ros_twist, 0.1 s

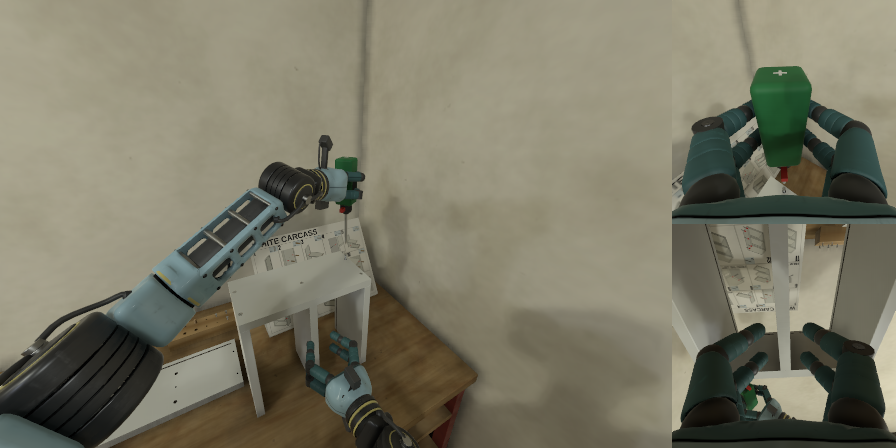R 530 -54 184, 94 35 2, -35 94 4, 38, tips 18 -27 131, 19 27 131, -19 27 131, -19 -27 131. L 717 -139 492, 77 -61 -18, -62 -78 -2, 34, tips 20 22 129, 19 -28 131, -19 -27 130, -19 24 130. Base. Head -10 24. Camera 146 -16 644, 90 -15 -41, -17 -99 0

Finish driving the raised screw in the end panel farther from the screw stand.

right_twist: {linear: {x: 0.000, y: 0.000, z: 0.000}, angular: {x: 0.00, y: 0.00, z: 0.00}}
right_gripper: {position: 0.038}
right_thumb: {thumb_x: 0.000, thumb_y: 0.000, thumb_z: 0.000}
right_index: {index_x: 0.000, index_y: 0.000, index_z: 0.000}
right_middle: {middle_x: 0.000, middle_y: 0.000, middle_z: 0.000}
right_ring: {ring_x: 0.000, ring_y: 0.000, ring_z: 0.000}
left_twist: {linear: {x: -0.007, y: -0.007, z: -0.043}, angular: {x: 0.00, y: 0.00, z: 0.00}}
left_gripper: {position: 0.019}
left_thumb: {thumb_x: 0.000, thumb_y: 0.000, thumb_z: 0.000}
left_index: {index_x: 0.000, index_y: 0.000, index_z: 0.000}
left_middle: {middle_x: 0.000, middle_y: 0.000, middle_z: 0.000}
left_ring: {ring_x: 0.000, ring_y: 0.000, ring_z: 0.000}
cmd_vel: {linear: {x: 0.000, y: 0.000}, angular: {z: 0.00}}
head: {pan: 0.00, tilt: 0.00}
